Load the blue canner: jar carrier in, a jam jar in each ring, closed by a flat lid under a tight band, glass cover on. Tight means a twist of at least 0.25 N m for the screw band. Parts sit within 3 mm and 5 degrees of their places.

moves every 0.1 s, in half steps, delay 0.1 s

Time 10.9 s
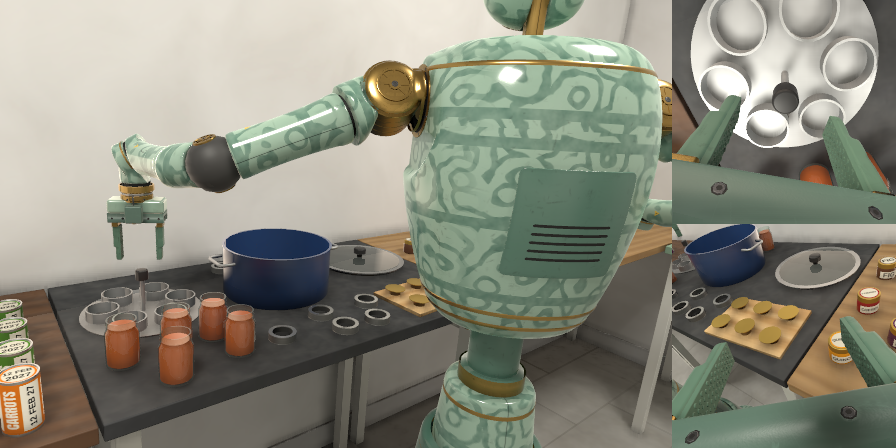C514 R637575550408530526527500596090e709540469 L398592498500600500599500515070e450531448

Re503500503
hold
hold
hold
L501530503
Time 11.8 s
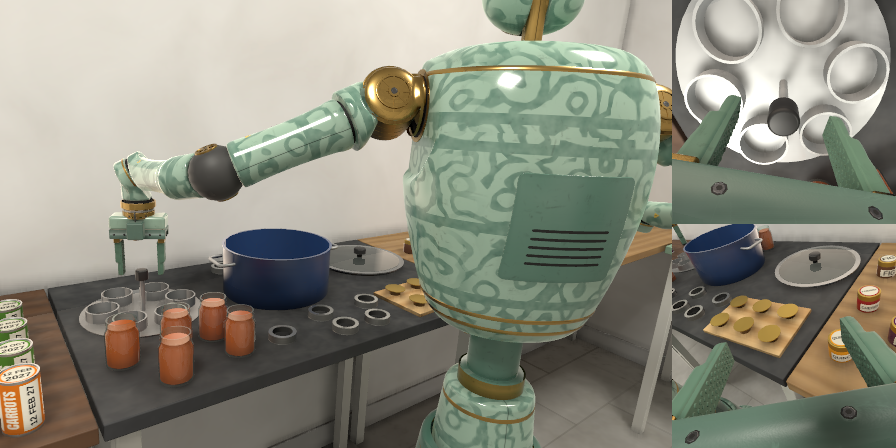C514 R637576550408530526527500596090e710540469 L398601499500600500599500515070e451535451

hold
L500500500
hold
L500500500499500502460
L500500500499500502460
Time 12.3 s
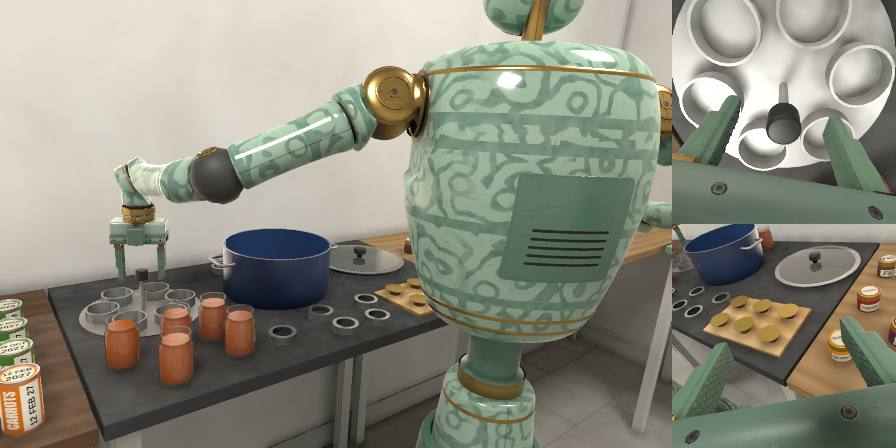C514 R637576550408530526527500596090e710540469 L398602499500600500599500515070e451535451

L500500500500500500460
L500498500501500498469
hold
L500498500500500500500
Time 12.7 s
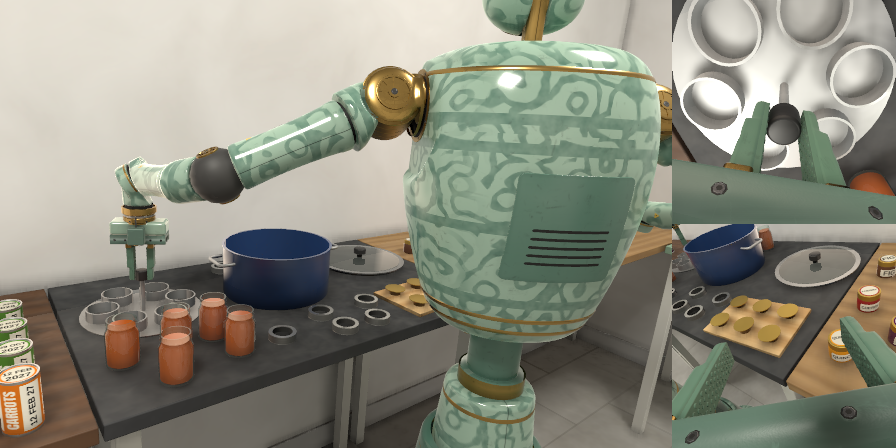C514 R637576550408530526527500596090e710540469 L398602499500600500599500515025e451535451

L500496500
L500476500500504500500
L500450500500510500500
L501414498500524500500
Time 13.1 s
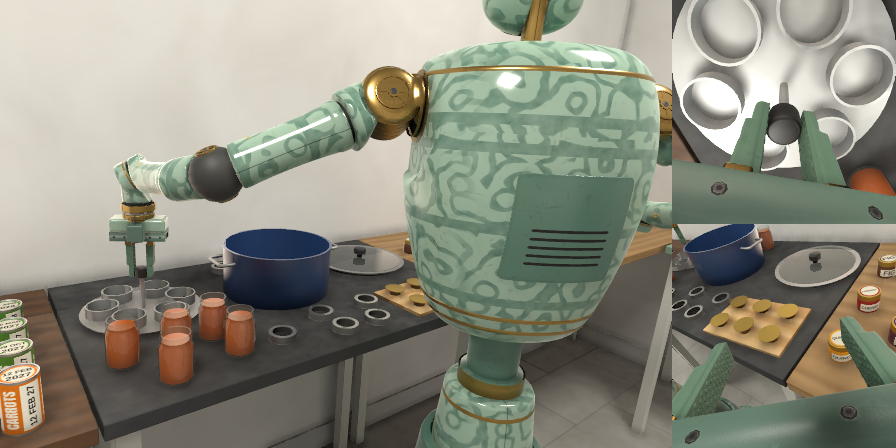C514 R637576550408530526527500596090e709540469 L398597499500600500599500512025e451533450

L503384499500538500500
L504378502499552502500
L512394507499560502500
L537416526500564500500
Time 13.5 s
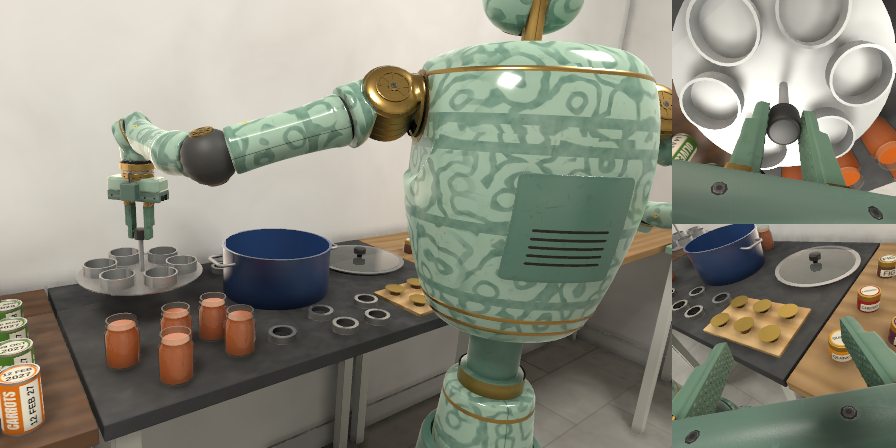C514 R637576550408530526527500596090e709540469 L400574499500600500597500475025e449526447

L563440541500566500500
L584458553502568501500
L594468560502568501500
L598474561500568500500
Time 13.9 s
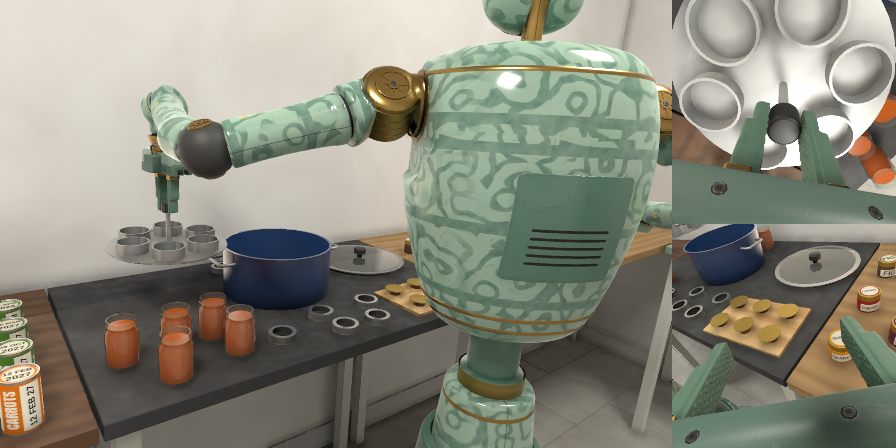C514 R637576550408530526527500596090e710540469 L416564510499600500573501431025e448523446

L600480562500568500500
L601482565501568498500
L605484566501568498500
L609486568500568500500
